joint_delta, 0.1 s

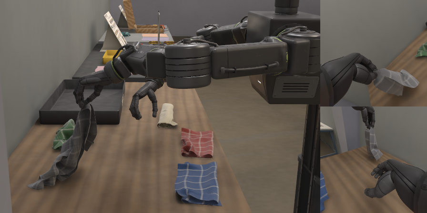R joints 63 71 -83 123 72 -33 44, 437 -152 141, -17 47 -87, 94 34 0, 39, tips 12 14 105, 18 65 106, 3 65 106, -10 65 102, -23 67 92. L joints 89 30 -96 102 33 -65 80, 611 30 230, 31 -6 -95, -94 14 -32, 0, tips 12 -41 101, 19 -48 105, 4 -45 104, -10 -43 102, -24 -45 92. Torso joints 807. Base. Camera 445 1259 570, -4 -96 -27, -100 3 1

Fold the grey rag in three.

R500500500500500500500501t500500500i500499500m500500500r500500500l500499500 L534569515560545575414500t503490495i499510496m500503499r500500500l500499500 B500500500
